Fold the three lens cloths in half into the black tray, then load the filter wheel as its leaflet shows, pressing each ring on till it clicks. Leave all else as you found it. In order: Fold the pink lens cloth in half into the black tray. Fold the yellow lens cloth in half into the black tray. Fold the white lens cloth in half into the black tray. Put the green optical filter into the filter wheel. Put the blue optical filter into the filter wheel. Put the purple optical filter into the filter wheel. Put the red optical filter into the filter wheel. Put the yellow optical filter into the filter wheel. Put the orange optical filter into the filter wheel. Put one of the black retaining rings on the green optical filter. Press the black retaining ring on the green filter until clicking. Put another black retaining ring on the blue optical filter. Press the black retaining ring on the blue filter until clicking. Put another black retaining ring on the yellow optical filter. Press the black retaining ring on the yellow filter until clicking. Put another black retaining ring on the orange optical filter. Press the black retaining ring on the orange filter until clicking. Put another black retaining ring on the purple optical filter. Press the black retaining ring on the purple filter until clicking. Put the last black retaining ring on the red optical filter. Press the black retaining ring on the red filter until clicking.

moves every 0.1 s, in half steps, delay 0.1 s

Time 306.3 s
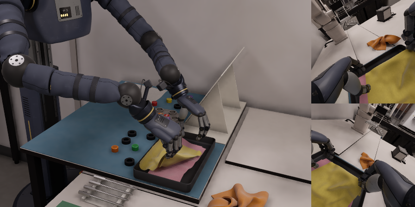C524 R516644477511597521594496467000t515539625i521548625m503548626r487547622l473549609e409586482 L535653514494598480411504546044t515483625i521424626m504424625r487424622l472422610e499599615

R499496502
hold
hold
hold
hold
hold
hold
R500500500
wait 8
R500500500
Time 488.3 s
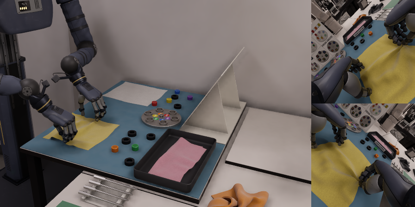C524 R423667531501600507600500492000t515541622i521554624m504556624r487552621l473554609e322598517 L438665571500600500414500551062t515492624i521415626m504415626r487414622l472412609e421623665

R500498500503500500500 L500506500
R500498500503500500500 L500506500
R500498500503500500500 L499506502
L499506502
L500504500
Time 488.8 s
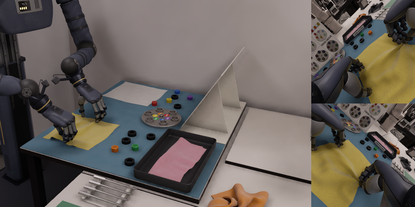C524 R423666531501600510600500492000t515541622i521554624m504556624r487552621l473554609e322597517 L438667572500600500414500551062t515492624i521415626m504415626r487414622l472412609e420623666

L500502500
R500500500503500500500
L500502500
hold
hold
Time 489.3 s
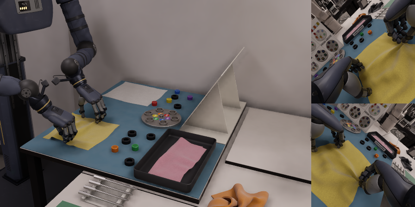C524 R423666531501599511600500492000t515541622i521554624m504556624r487552621l473554609e322597516 L438667572500600500414500551062t515492624i521415626m504415626r487414622l472412609e420623666

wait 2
L500502500
L500506500
L500506500
L500504500
L500504500m500499500
hold
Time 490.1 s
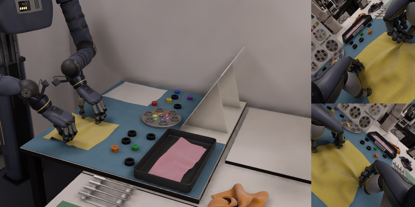C524 R423666531501599511600500492000t515541622i521554624m504556624r487552621l473554609e322597516 L438668571500600500414500551062t515492624i521415626m504415625r487414622l472412609e420623665

L499504502
L499506502m501499500
Lm501499500
hold
Li501500499
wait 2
Lm500499501
Li499500501
L500506500502500501500
hold
L500506500502500504500
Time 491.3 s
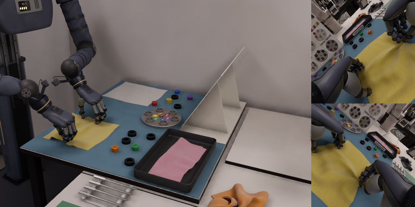C524 R423666531501599511600500492000t515541622i521554624m504556624r487552621l473554609e322597516 L438668571500600500414500551062t515492624i521415626m504415625r487414622l472412609e420623665

hold
hold
L500506503502500501500
Li500499499m501498501
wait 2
Lm500498501
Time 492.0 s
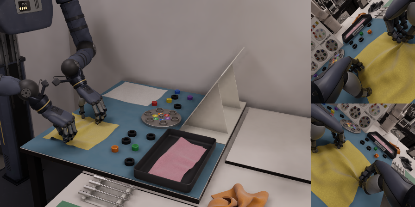C524 R423666531501599511600500492000t515541622i521554624m504556624r487552621l473554609e322597516 L438668571500600500414499551063t515492624i521414625m504415625r487414622l472412609e420623665

Lt500492500i500510500m500508500r500508500l500507500
Lt500488500i500514501m500512500r500512500l500511500
Lt500489500i500513501m500512500r500512500l500510499
Lt500491500i500505500m500498500r500505500l500508499
L496508502t500497500i500504500r500505500l500504500
Lt500497500l500503500
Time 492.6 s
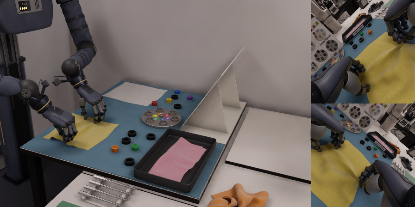C524 R423667531501599511600500492000t515541622i521554624m504556624r487552621l473554609e322597516 L438668571500600500414499551041t515479625i521426626m504420625r488427622l473426609e420623665

L497508503t500499500i500504500m500503500
L497508503t501495499i500506499m500507500
Lt501490498i500508498m500508499r500501500l500501500
Lt501490498i500509498r500502500l500502500
Li500508499m500505500
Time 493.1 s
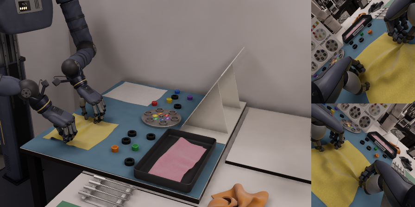C524 R423667531501599511600500492000t515541622i521554624m504556624r487552621l473554609e322597516 L438668571499600500414500551031t516472623i521430625m504422625r488430622l473428609e420623665

Lt500496499m500504500r500502500l500502500
Li500505500m500505500r500502500l500502500
Lt499497499r500502500l500503500
L497508503t499499500m500505500r500502500
Lt499501501r500502500
